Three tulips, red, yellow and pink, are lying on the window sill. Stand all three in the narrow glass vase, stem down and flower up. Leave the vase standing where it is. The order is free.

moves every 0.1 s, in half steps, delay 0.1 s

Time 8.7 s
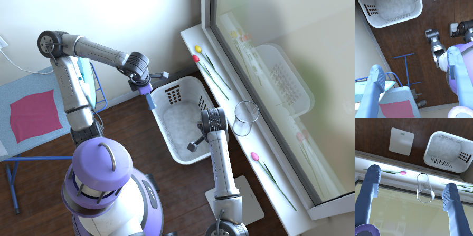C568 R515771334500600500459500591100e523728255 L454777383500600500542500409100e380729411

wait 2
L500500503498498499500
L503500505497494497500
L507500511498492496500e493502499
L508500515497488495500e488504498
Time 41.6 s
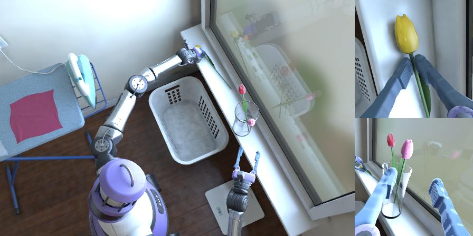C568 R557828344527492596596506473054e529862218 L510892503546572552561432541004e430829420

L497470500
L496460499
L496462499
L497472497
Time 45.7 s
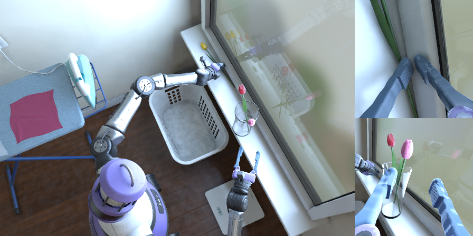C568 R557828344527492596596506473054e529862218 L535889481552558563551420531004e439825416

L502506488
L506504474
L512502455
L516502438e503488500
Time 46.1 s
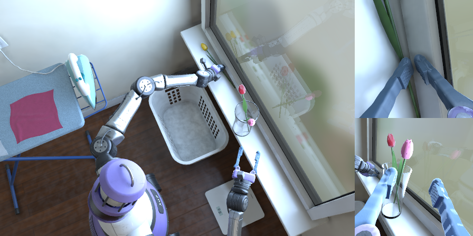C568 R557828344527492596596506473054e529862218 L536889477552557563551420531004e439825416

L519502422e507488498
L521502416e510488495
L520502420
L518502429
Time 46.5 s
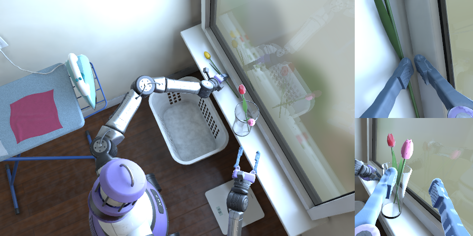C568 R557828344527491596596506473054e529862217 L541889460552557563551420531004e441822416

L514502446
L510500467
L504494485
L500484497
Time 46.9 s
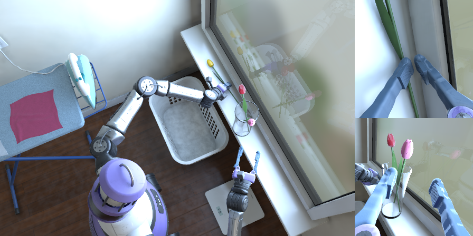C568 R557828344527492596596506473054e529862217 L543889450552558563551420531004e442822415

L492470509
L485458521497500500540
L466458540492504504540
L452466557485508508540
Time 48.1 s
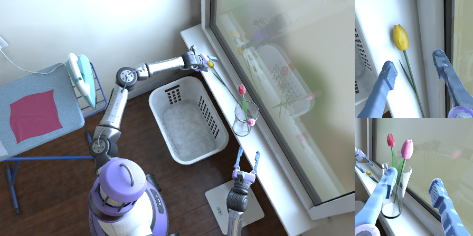C568 R557828344527492596596506473054e529862217 L518878479550580534568440543074e422817423

L491500508496502502500
L497502503
hold
hold
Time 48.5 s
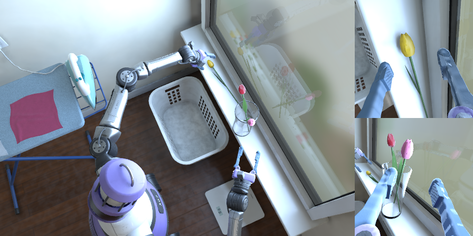C568 R557828344527492596596506473054e529862217 L516878481549582530569442544074e422818422

L502510504500500500472
L506524508502502501500
L511540512
L514548514
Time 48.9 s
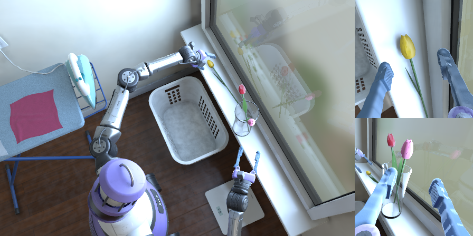C568 R557828344527492596596506473054e529862217 L517881482549582530570443543069e425821422

L514540512
L509524508
L505512504
L503506503500500500493
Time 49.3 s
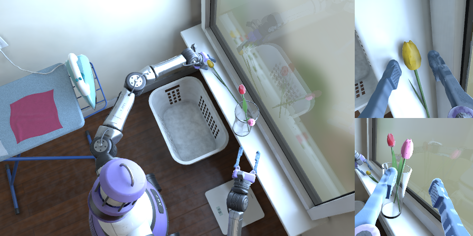C568 R557828344527492596596506473054e529862217 L519889485549582530570443543046e431825420

L503506503
L504508501500500500495
L504506501
L505504504
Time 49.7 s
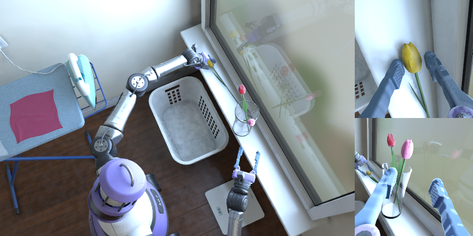C568 R557828344527492596596506473054e529862217 L520890485549582530570443543034e433826419

L503504503
L500506500
hold
L500504500500502500493
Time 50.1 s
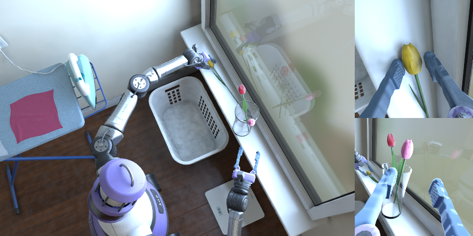C568 R557828344527492596596506473054e529862217 L520891485549582530570442543033e433827419

hold
hold
hold
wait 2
L500496497
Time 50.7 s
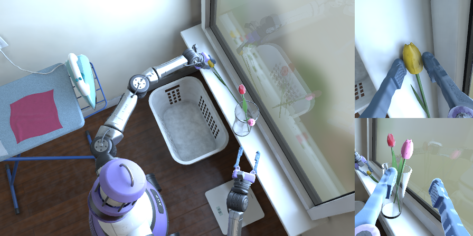C568 R557828344527492596596506473054e529862217 L520891485549582530570442542028e433827419

L498486499
L497472500
L496462499
L497462497
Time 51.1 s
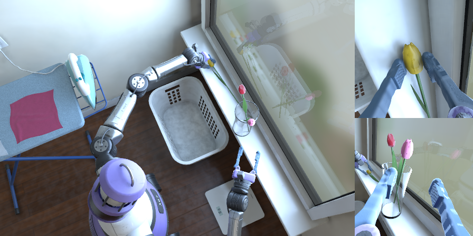C568 R557828344527492596596506473054e529862217 L520887485549582530570442542028e431824420

L497470497
L496482499
hold
L500498500
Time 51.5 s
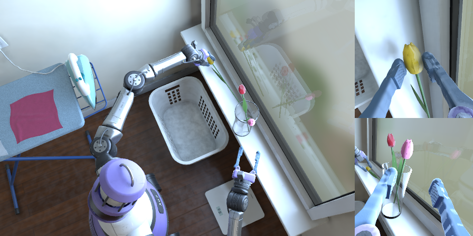C568 R557828344527492596596506473054e529862217 L519881485549582530570442542028e429822421

hold
hold
L503474500505504504500
L505444497509508511500e504464495
L508418488516512516500e504448495
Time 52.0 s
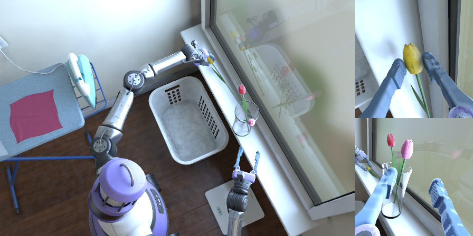C568 R557828344527492596596506473054e529862217 L519877485548582531572443539028e429818420

L508404481521514518500e498442496
L508398475524514518500e494442495
L507400470524514518500e496442492
L508402465526512519500
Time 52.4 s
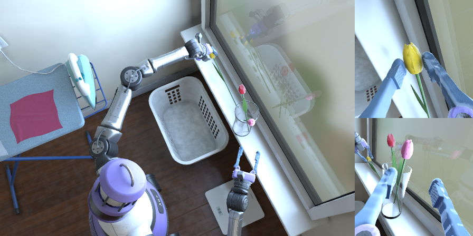C568 R557828344527492596596506473054e529862218 L521856480541582540583448522028e429805419

L509402461527512518500
L512402458527512515500
L511404457525512513500
L512406455525512513500
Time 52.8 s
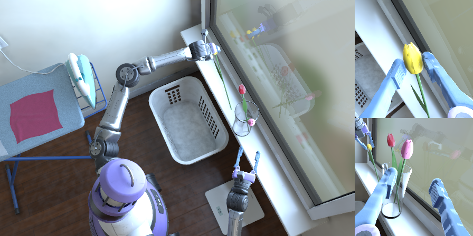C568 R557828344527491596596506473054e529862218 L523835471535578553590456504028e428794416

L513406451525512513500
L514408449527512512500
L515410448528512510500
L515412445526512509500e505452473
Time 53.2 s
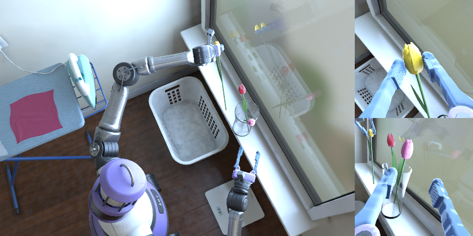C568 R557828344527491596596506473054e529862218 L526814460533569564593466488028e430784411

L517412443525514508500e506452471
L518412442526514506500
L519414440526512506500
L520416436526512504500
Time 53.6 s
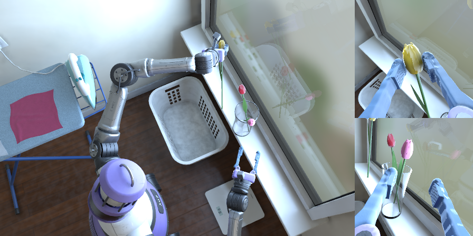C568 R557828344527492596596506473054e529862218 L530795448537557574593476472028e431775405

L520418433524514502500
L521420432526514501500
L525422430527514499500
L526426425525516498500
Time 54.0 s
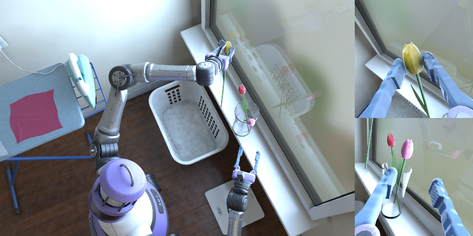C568 R557828344527492596596506473054e529862218 L535776433544542579590484459028e433767397

L528430424524516497500
L529436420524518494500e505470463
L534444413523520491500
L536458410522520487500
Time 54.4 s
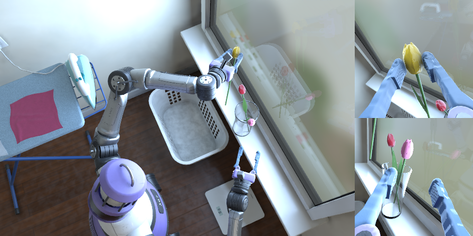C568 R557828344527492596596506473054e529862218 L541761415555526579583490445028e435761390

L539480410520522486500
L540520421519522484500
L535558440513518485500
L521588466506510492500
